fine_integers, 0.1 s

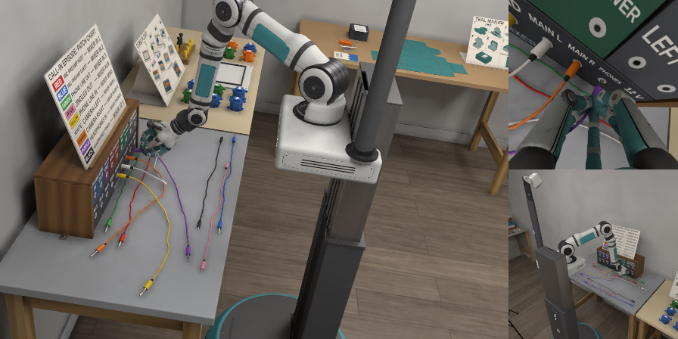R 617 -208 69, 71 0 -71, -22 -95 -22, 2, tips 0 -7 142, 9 -3 143, 5 7 143, -6 10 144, -11 -6 144. Camera 221 1493 1169, 0 -84 -55, -99 -8 13
61684,-20781,6884,-27639,4346,-11442,177,0,-725,14240,904,-255,14292,457,684,14267,-559,967,14441,-1104,-576,14423

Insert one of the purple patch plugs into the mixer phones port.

62873,-20791,6809,-27645,4335,-11450,1313,0,823,13143,-1613,518,12304,-969,-1406,12310,1063,-1456,12228,1564,510,12285
